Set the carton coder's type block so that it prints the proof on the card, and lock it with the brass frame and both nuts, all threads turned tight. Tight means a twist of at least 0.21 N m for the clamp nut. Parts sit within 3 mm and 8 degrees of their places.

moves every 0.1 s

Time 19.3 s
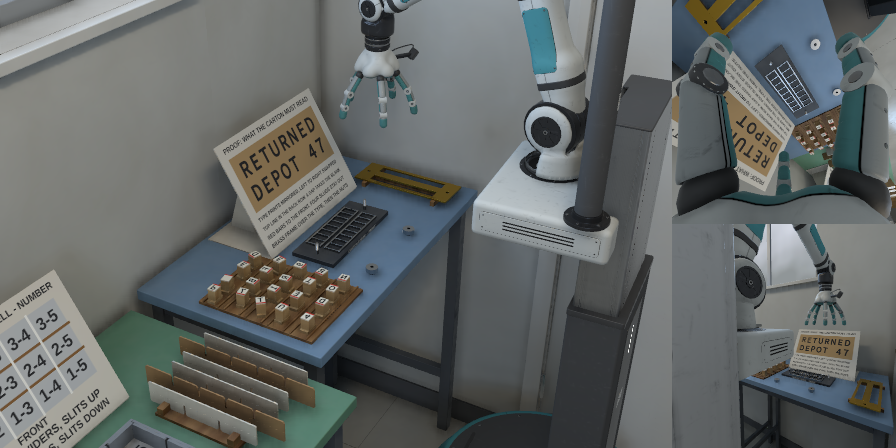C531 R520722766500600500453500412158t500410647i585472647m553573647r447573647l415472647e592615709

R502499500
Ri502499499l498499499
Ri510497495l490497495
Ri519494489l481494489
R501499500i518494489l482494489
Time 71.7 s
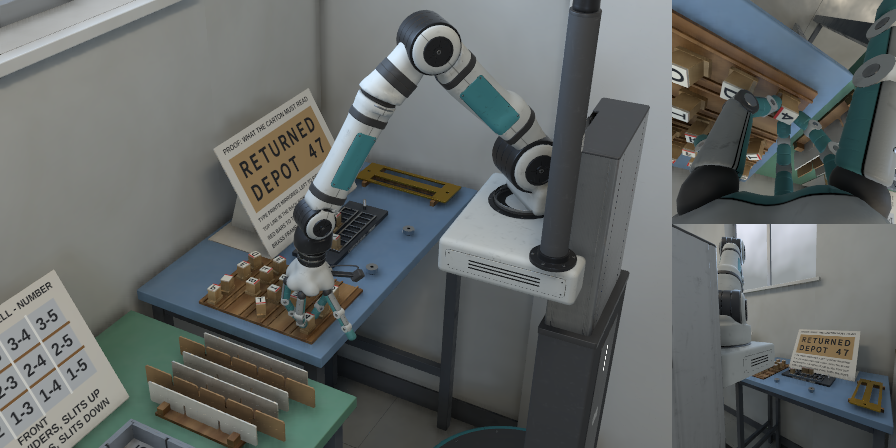C531 R480791649491599505418496443020t500482647i611464631m511516648r490513646l393465634e540644661

Rt500506497i494502505l502501502
Ri494502505l502501502
Ri494502505m496492496l502501502
Ri495502504l502500502
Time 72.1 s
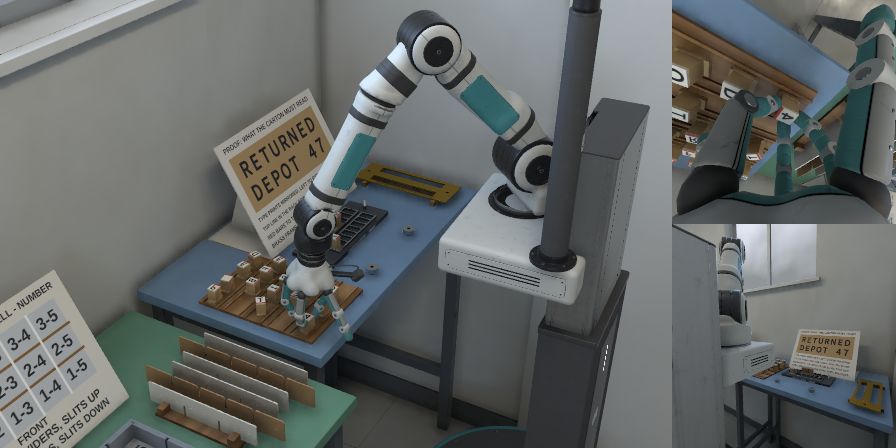C531 R480791649491599505418496443020t500482647i603467638m511516648r490513646l396467637e540644661

Ri498501501
R501497500l502500501
R501488501l502501502
R501477502t500507497i496501502l504501503
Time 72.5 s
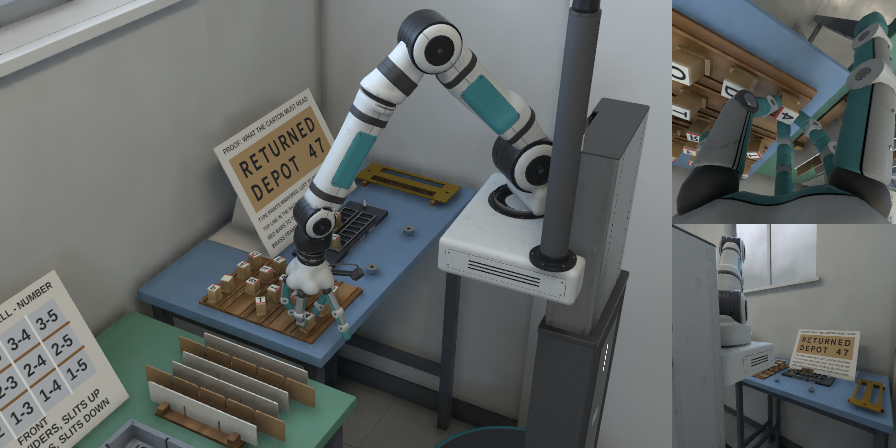C531 R480790649491599505418496443020t500482647i600468639m511516648r490513646l399467639e541643662

R502469505500504500500i494502503m496492496
R504468511500509500500i494502504l501501501
R506478521500514500500t500507496i494502503m495491495
R507491530500517500500i495502503r503497498l499500499
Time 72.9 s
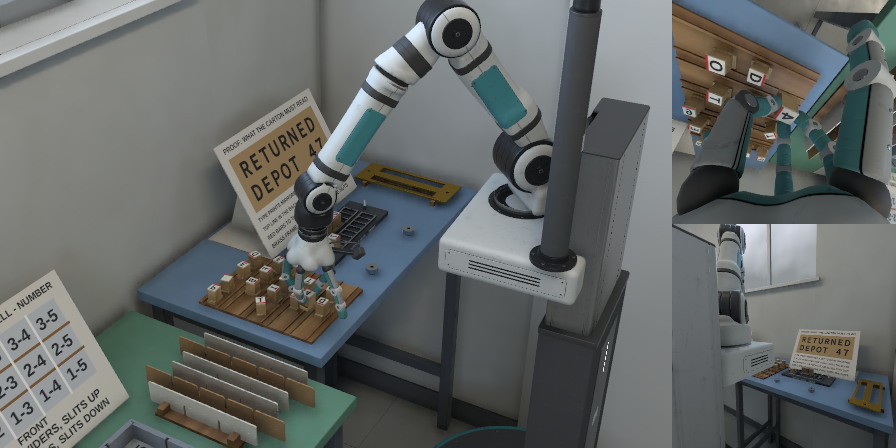C531 R481778654492599506412496453020t500482647i594470643m511516648r490513646l401468641e549637666

R508498535500518500500t500508496i497501502
R508499535500519500500i497501501
R508499535500519500500
R509499535500518500500
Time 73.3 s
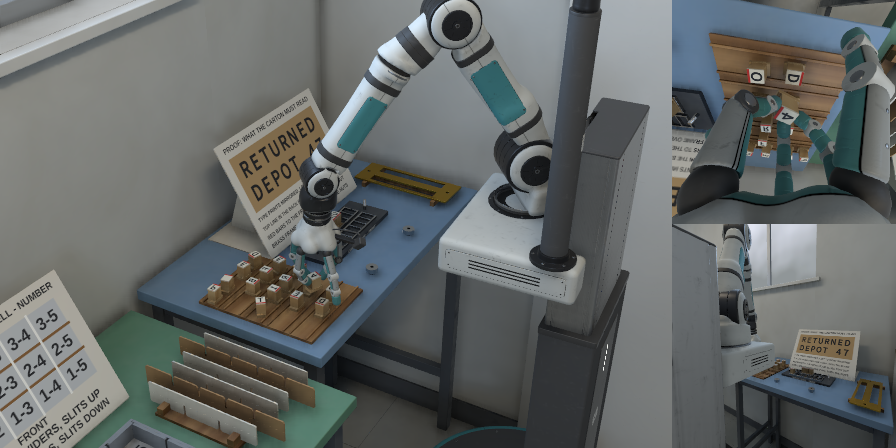C531 R484778669494600508402496480020t500482647i589471645m511516648r490513646l404469643e551635672

R509499535501518500500
R508499535501519500500
R508499535500519500500
R509499535500518500500
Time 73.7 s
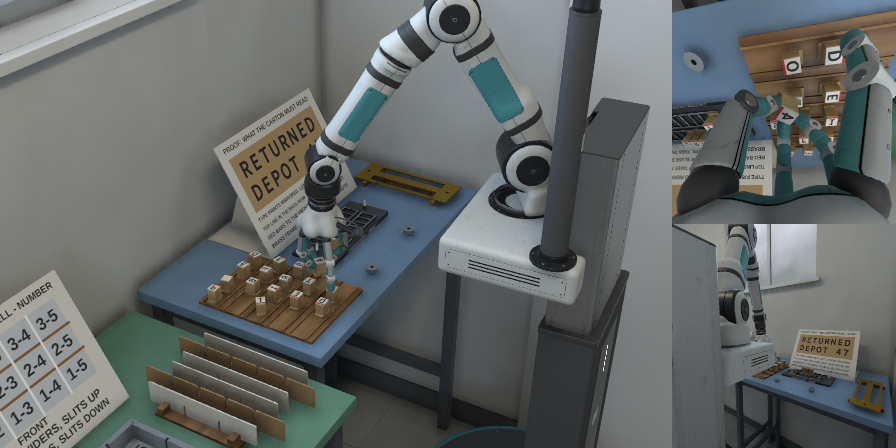C531 R487778682496600509400496505020t500482647i589471645m511516648r490513646l404469643e552635678

R509499535501518499500
R508499535501518499500
R508499535500519500500m495490495r503498499
R508499535500519500500
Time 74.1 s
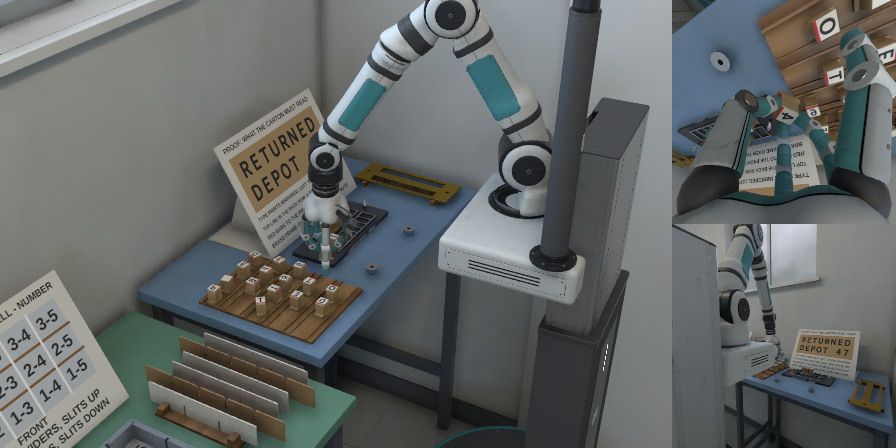C531 R490778699500600509406497535019t500482647i589471645m511516648r490513646l404469643e552635684

R508499535501518500500
R509500535501518500500
R509499535501518500500
R508499535501518500500
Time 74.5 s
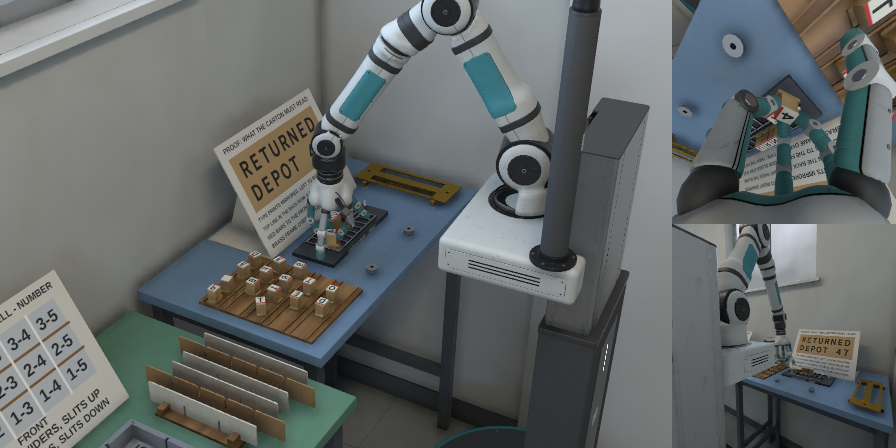C531 R493778713502600509418497557019t500482647i589471645m511516648r491513646l404469643e553635690

R508500535500518500500
R508501534500518500500
R507504529501514500500
R506506522501509500500
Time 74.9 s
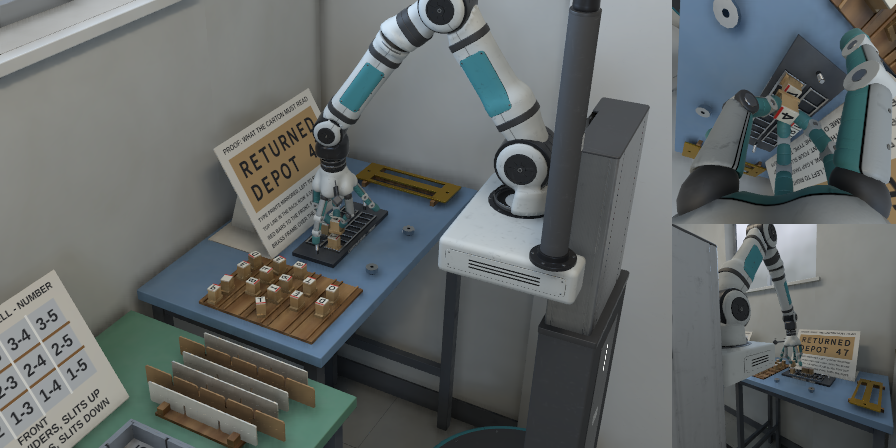C531 R496779729505600508437497578019t500482647i589471645m511516648r491513646l404469643e552637697

R504504512
hold
R501499500
R501499500
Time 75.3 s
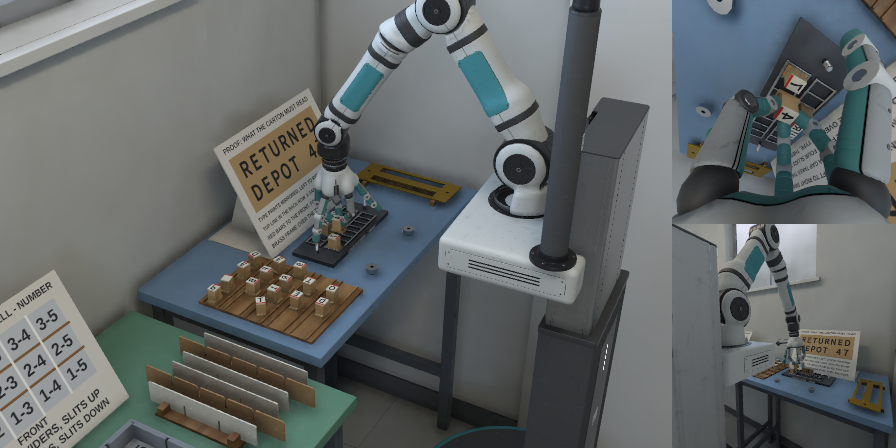C531 R497780732506599509440496580019t500482647i589471645m511516648r491513646l404469643e551638699

R501500501500501501500
R502503501497501503500
R504508502495501505500
R503512502496501504500
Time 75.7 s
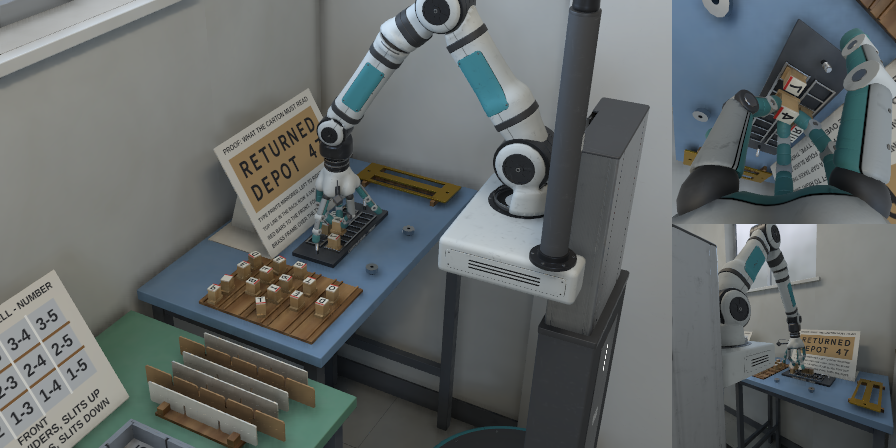C531 R497781732503600506441497581019t500482647i589471645m511516648r491513646l404469643e551638700

R502514501
R501513500
R501509500
R502507500
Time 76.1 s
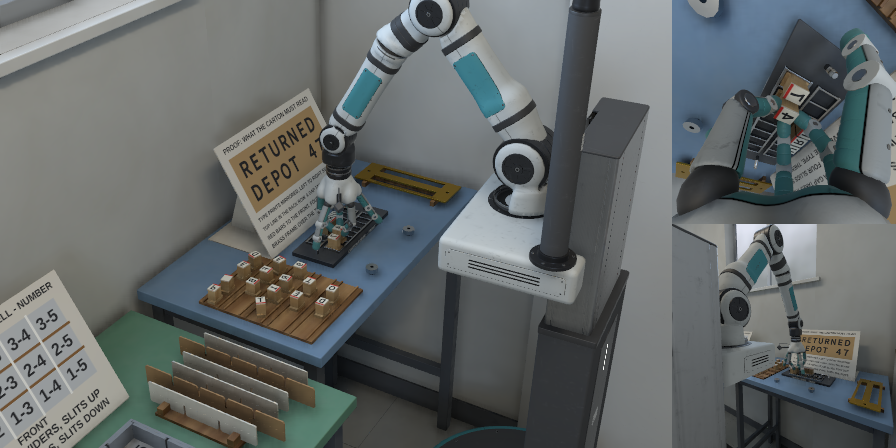C531 R498787732501600504442498581019t500482647i589471645m511516648r491513646l404469643e548641702

R502506500r502499499
R501504500
R501503500
hold
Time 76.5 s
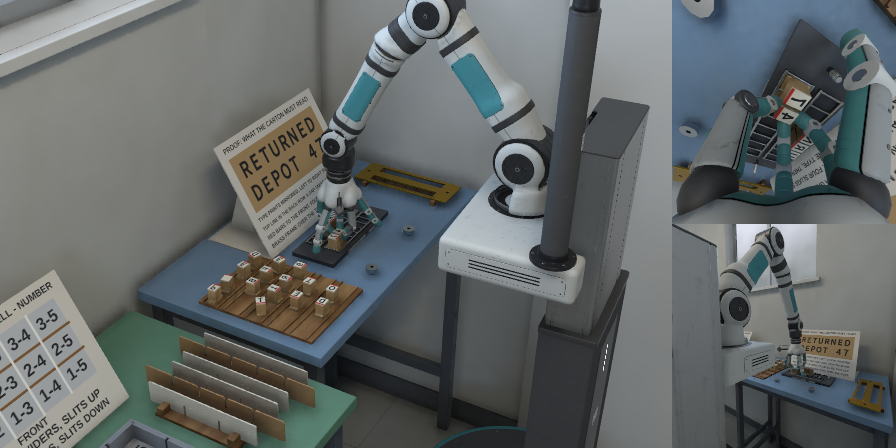C531 R498790732501600504442497581020t500482647i589471645m511516648r490513646l404469643e547642703

hold
hold
Rt500504498m497495497r501499499l498499499
Rt500499500m500499500r500499500l499500500
Rm500501500r500501500
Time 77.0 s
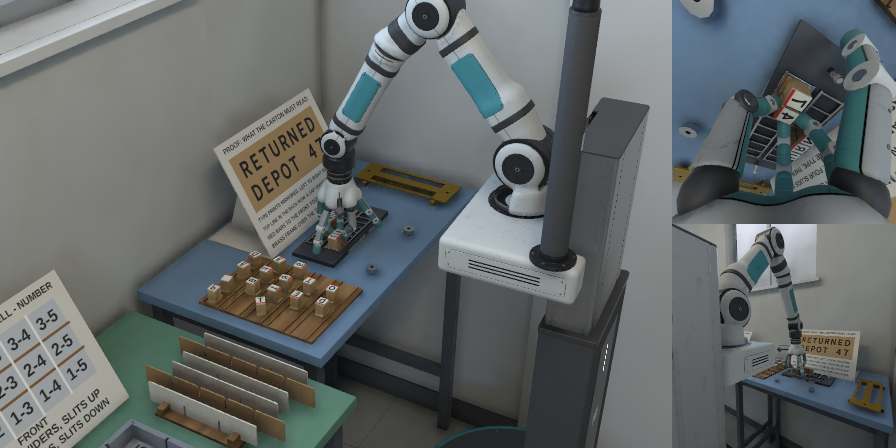C531 R498790732500600504442497581021t500481647i589471645m512516648r490513646l404469642e547642703

Rm500501500r499501500
Rt500500499m501501500r499502500
Rt500499500i502499499r499502500l498499499
Rt500495500i506498497m503503499r497505500l495498497
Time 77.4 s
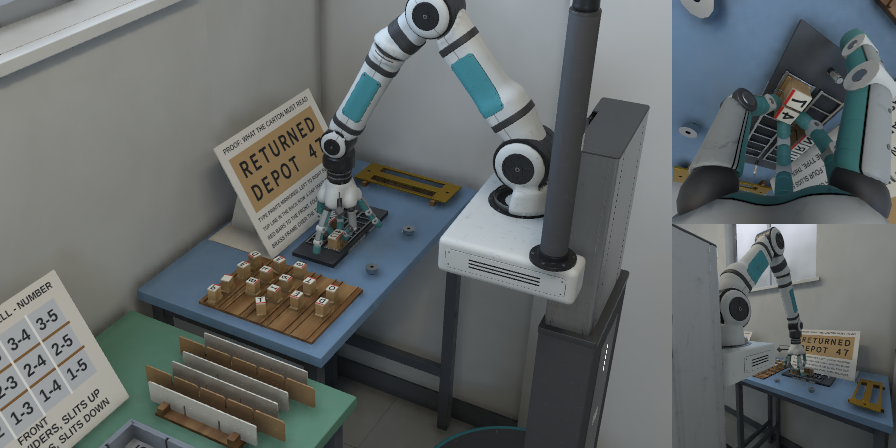C531 R498790732500600504442497581024t500480647i589471645m513518648r489514646l405470643e547642703

Rt500494500i512496493m503504499r496506500l490497493
Rt500496500i513496492m502503499l487496490
Ri513496492l490496492
Ri510497493l495498496
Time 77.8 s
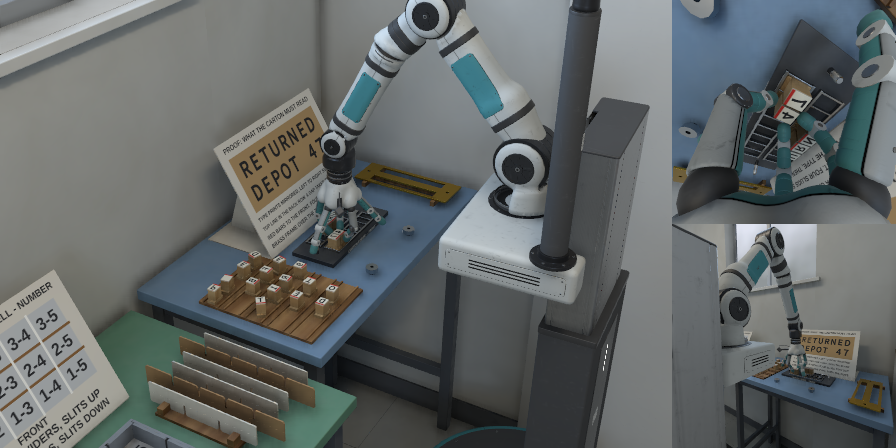C531 R498790732501600504442497581034t500475647i603467637m515521647r486520646l395466636e547642703

Ri508497494l496499497
R501494500i506498495l496499497
R501485500i504498496l496499496
R493481495500502500500i502499498l496498496
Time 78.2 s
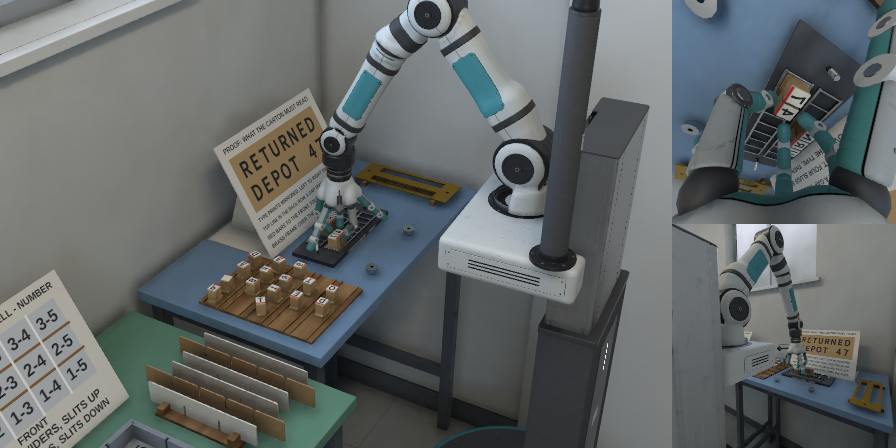C531 R498788732501600504442497581035t500475647i611464631m515521647r485520646l391465633e549641702

R481482486500506499500l496499496
R469488477500509498500
R461495472499510498500
R459499470499510498500
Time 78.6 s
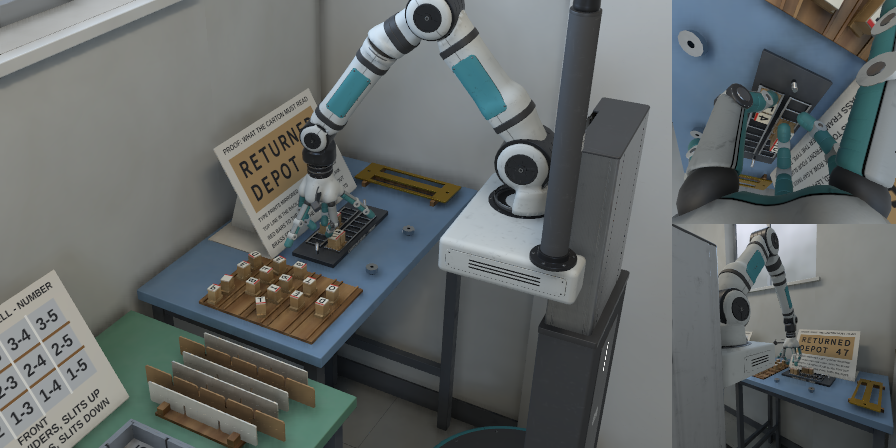C531 R485782723503600503451499587035t500475647i613463629m515521647r485520646l387464629e545642697

R459499470499510499500
R459499470499510499500
R459499470499510499500
R459499470499510499500
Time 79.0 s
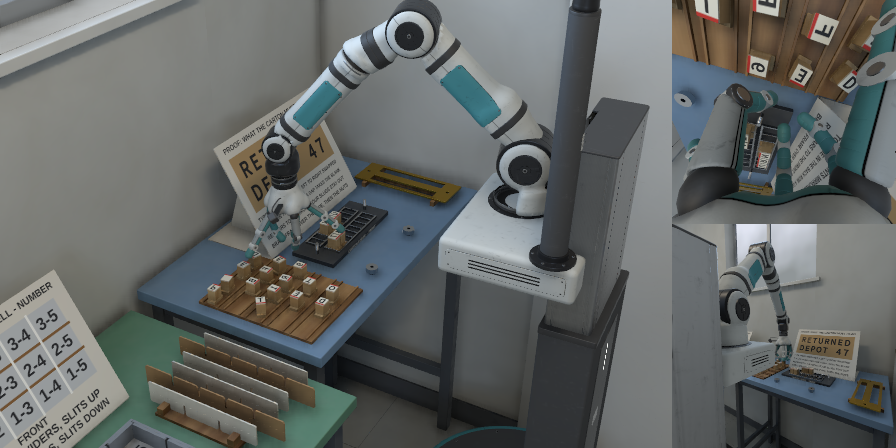C531 R467782710507600502465501594035t500475647i613463629m515521647r485520646l387464629e534649692

R459499470499511499500
R459499470499511499500
R459499470499510499500
R460500472498509500500
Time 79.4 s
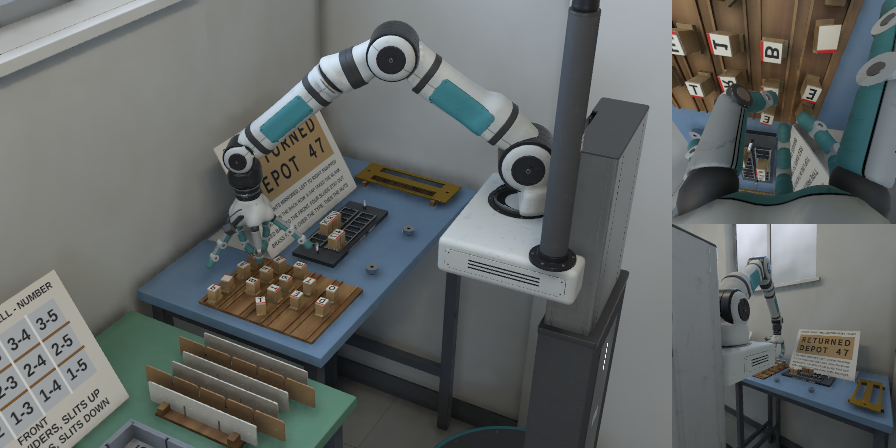C531 R448782696509600500481502598035t500475647i613463629m515521647r485520646l387464629e524659686

R463503473498509500500
R469506477499508500500
R478508484499505500500
R488507491499502500500
